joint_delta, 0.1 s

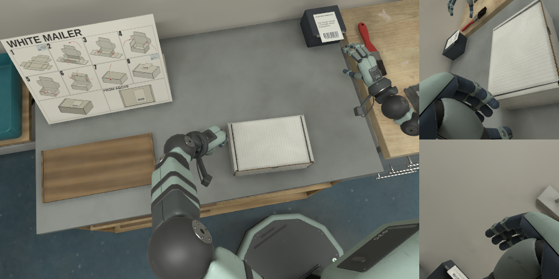R joints 42 74 82 102 -65 19 -113, 527 -393 136, 83 -4 -56, 56 -6 83, 67, tips 12 -1 105, 18 79 105, 3 80 105, -11 80 103. L joints 124 18 16 94 -15 -28 -79, 513 107 153, -1 0 -100, -17 98 0, 24, tips 12 -21 105, 18 -58 105, 3 -57 105, -10 -58 102. Torso joints 831. Base. Camera 309 255 1006, 26 -17 -95, -55 -83 -1

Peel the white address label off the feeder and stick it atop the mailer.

R515469503385540470589501t500500500i500501500m500500500r500500500 L500500500500500500500499t500500500i500500500m500499500r500500500 B500500500
